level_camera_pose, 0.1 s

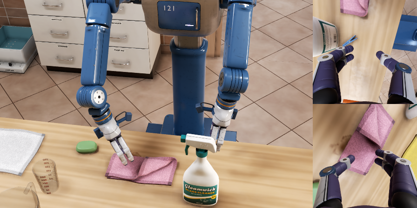R -154 1055 965, 35 92 -19, 36 -32 -88, 48, tips 0 -33 145, 12 32 147, -12 31 147. L 133 997 967, -21 98 -3, 11 6 99, 53, tips 0 36 145, 12 -35 147, -12 -35 146. Camera 1113, -3 66 75, 100 5 0
R461764491535592481536468412048t500500500i500500500m500500500 L533749492479598497511506599053t500500500i500500500m500500500

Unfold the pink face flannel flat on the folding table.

R463763491540589480548461422048m500501500 L533749492479598497511506599054t500501500
